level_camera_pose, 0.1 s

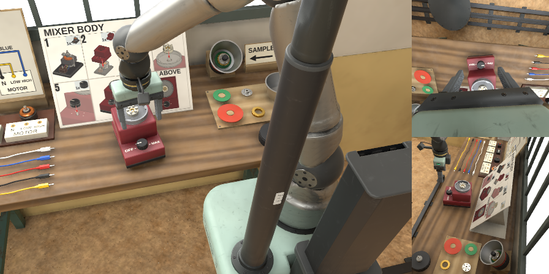R -141 692 680, -1 100 0, -92 0 -40, 80. Camera 884, 2 74 67, 100 -3 0
R465673420499600500408500460080

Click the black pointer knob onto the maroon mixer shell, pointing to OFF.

R465672420500600500408500460080
